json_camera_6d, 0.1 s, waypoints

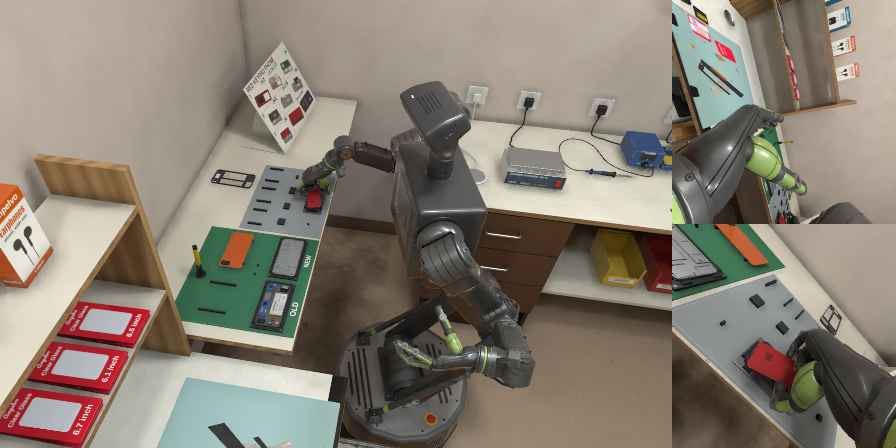R -78 -98 1769, -1 72 70, -100 4 -6, 25, tips 16 19 106, 17 75 107, 6 44 68, -10 41 60, -22 41 55. L 184 228 1096, -63 -71 31, 78 -60 18, 96, tips 15 12 123, 21 -106 124, 4 -106 125, -13 -107 122, -28 -104 102. Base. Camera 1193, 2 -71 -70
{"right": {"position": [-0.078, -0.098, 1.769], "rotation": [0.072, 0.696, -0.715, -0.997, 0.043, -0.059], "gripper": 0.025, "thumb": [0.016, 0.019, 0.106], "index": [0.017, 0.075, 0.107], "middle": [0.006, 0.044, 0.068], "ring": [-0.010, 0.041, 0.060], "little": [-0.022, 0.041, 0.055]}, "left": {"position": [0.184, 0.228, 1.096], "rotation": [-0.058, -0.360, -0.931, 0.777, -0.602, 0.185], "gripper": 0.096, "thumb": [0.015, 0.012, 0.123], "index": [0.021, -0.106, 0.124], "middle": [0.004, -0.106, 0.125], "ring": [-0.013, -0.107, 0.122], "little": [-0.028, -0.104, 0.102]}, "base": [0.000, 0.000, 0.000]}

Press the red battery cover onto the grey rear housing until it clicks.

{"right": {"position": [-0.075, -0.098, 1.768], "rotation": [-0.094, 0.695, -0.713, -0.995, -0.081, 0.052], "gripper": 0.011, "thumb": [0.016, 0.022, 0.106], "index": [0.016, 0.072, 0.106], "middle": [0.006, 0.044, 0.069], "ring": [-0.010, 0.040, 0.061], "little": [-0.021, 0.040, 0.055]}, "left": {"position": [0.184, 0.229, 1.096], "rotation": [-0.056, -0.365, -0.929, 0.772, -0.606, 0.192], "gripper": 0.096, "thumb": [0.015, 0.012, 0.123], "index": [0.021, -0.106, 0.124], "middle": [0.004, -0.106, 0.125], "ring": [-0.013, -0.107, 0.122], "little": [-0.028, -0.104, 0.102]}, "base": [0.000, -0.001, 0.000]}
